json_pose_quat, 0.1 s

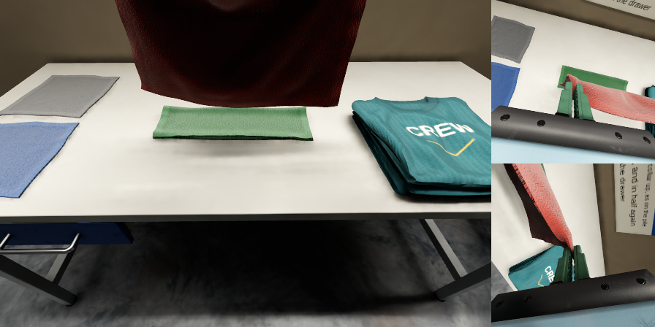R 667 -187 1216, 61 1 -79, 79 1 61, 5. L 663 205 1217, 62 1 -79, 0 -100 -1, 5. Base. Head 0 46. Camera 223 1 1217, 70 0 -72, 0 -100 0
{"right": {"position": [0.667, -0.187, 1.216], "rotation": [0.225, 0.667, 0.673, 0.229], "gripper": 0.005}, "left": {"position": [0.663, 0.205, 1.217], "rotation": [0.004, -0.945, 0.002, -0.326], "gripper": 0.005}, "base": [0.000, 0.000, 0.000], "head": [0.000, 0.801]}

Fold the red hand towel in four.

{"right": {"position": [0.666, -0.188, 1.216], "rotation": [0.225, 0.666, 0.673, 0.230], "gripper": 0.007}, "left": {"position": [0.663, 0.205, 1.218], "rotation": [0.005, -0.945, 0.002, -0.327], "gripper": 0.007}, "base": [-0.008, 0.017, -0.001]}
